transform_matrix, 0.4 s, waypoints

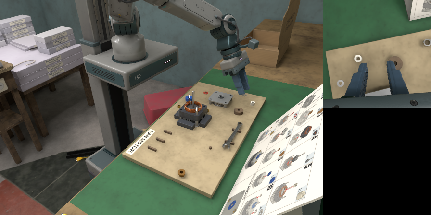R 583 52 97, 44 0 -90, 2 -100 0, 30. Camera 890 -704 545, -57 61 -55, 75 65 -5
matrix: 0.899 0.016 0.437 0.583 0.016 -1.000 0.004 0.052 0.437 0.003 -0.899 0.097; gripper: 0.030

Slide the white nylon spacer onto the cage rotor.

matrix: 0.894 0.086 0.439 0.608 0.077 -0.996 0.037 0.094 0.441 0.001 -0.898 0.068
